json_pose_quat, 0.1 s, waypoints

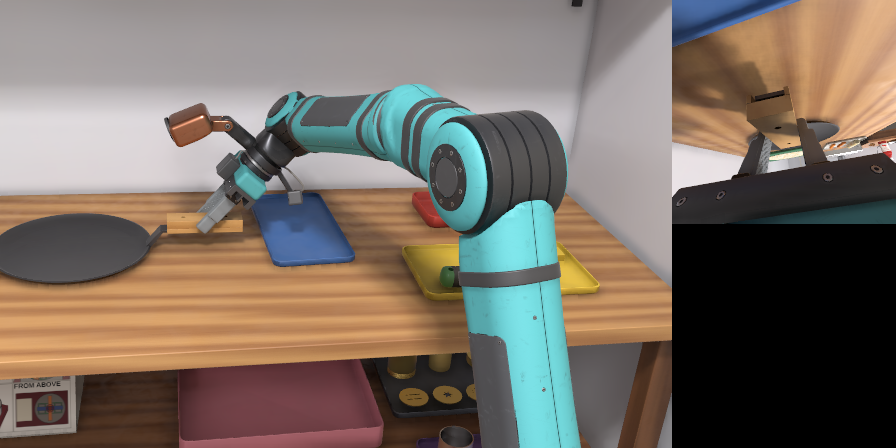R 714 511 49, -16 65 -74, -97 -25 0, 33. Camera -545 247 636, 91 3 -42, 6 -100 6
{"arm": {"position": [0.714, 0.511, 0.049], "rotation": [0.223, -0.737, 0.571, 0.284], "gripper": 0.033}}

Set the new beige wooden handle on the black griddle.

{"arm": {"position": [0.714, 0.511, 0.045], "rotation": [0.221, -0.735, 0.576, 0.280], "gripper": 0.000}}
